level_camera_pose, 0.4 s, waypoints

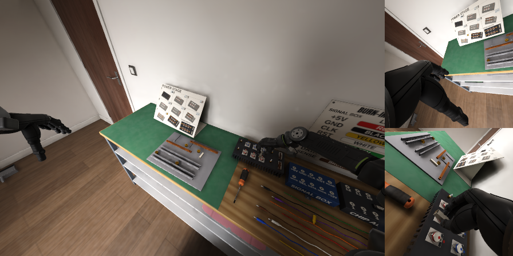R 371 548 434, 0 100 2, -79 -1 61, 5, tips 13 31 104, 20 49 105, 6 48 105, -8 36 47, -18 35 43. L -376 259 241, 0 100 0, 13 0 -99, 81, tips 13 10 103, 18 -89 104, 3 -90 105, -11 -90 102, -24 -88 86. Base. Camera 664, 0 65 76, 100 0 0
R593637358500600502421499561005t500500500i500500500m500500500r500500500l500500500 L406565310500600500513500401081t500500500i500500500m500500500r500500500l500500500 B500500500

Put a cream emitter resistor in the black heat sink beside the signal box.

R618642350499600503412498547000t502514494i499493498m499493497r500499500l501499501
